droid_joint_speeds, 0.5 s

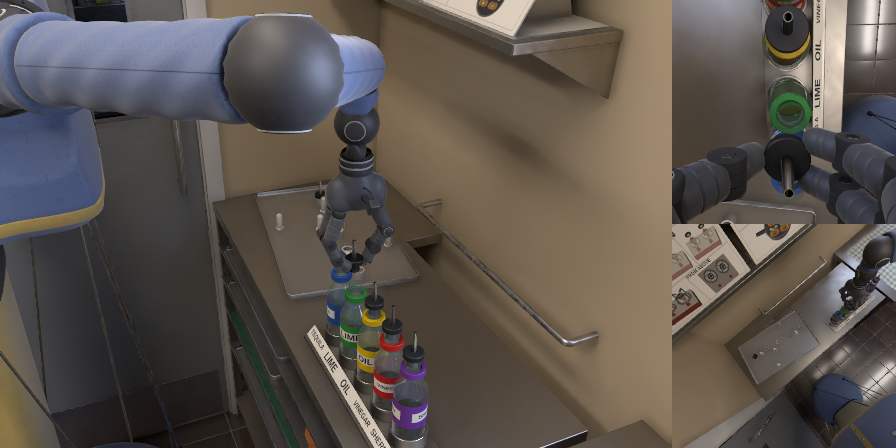R joints 111 60 -121 126 -74 1 -24, 592 -365 248, 0 0 -100, -100 5 0, 24, tips 0 -24 176, 15 23 178, -15 22 177. Torso joints 901. Base. Camera 196 -1327 919, 30 81 -50, 94 -35 0

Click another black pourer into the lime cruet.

[0.02, 0.06, -0.03, 0.00, 0.00, -0.01, -0.06, 0.94, 0.000, 0.000, 0.000, 0.000, 0.000, 0.000, 0.000, 0.000, 0.000, -0.001, 0.000, 0.000, 0.000]
